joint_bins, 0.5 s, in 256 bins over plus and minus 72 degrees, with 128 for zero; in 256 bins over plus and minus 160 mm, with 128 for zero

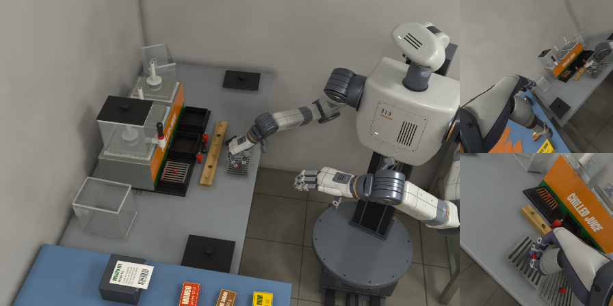R joints -33 13 42 130 13 -76 31, 257 -519 25, -1 0 -100, 59 -81 0, 4, tips 15 35 124, 24 53 125, 6 55 125, -10 40 63, -21 39 57. L joints 84 7 -42 69 97 -82 -30, 573 -88 458, 0 -36 -93, 0 93 -36, 96, tips 15 12 123, 21 -106 124, 4 -106 125, -13 -107 122, -28 -104 102. Torso joints 620. Base. Camera 1433 153 1527, -59 -35 -73, -52 85 1

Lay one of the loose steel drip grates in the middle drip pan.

128 130 131 132 131 122 128 0 128 132 126 127 126 128 128 126 127 128 129 125 128 128 125 128 128 128 128 128 128 128 255 128 128 128 128 128 128 128 128 128 128 128 128 128 128 128 128 128 128 128
